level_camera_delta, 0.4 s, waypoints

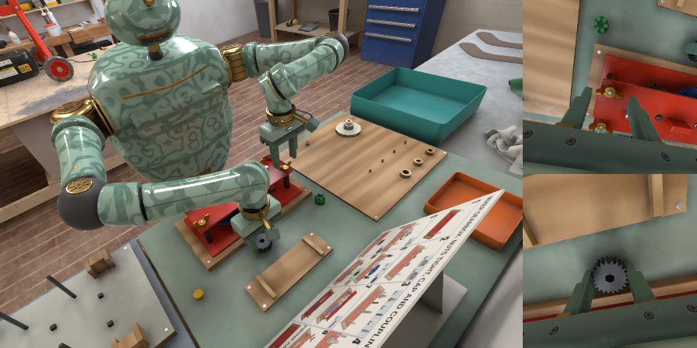R -68 571 388, 1 100 0, -77 1 -64, 44. L 7 460 571, 0 100 0, -77 0 -63, 50. Base. Camera 585, -8 66 74, 99 12 0

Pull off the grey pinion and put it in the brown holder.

R500506500500500500491 L500500500 B500500500
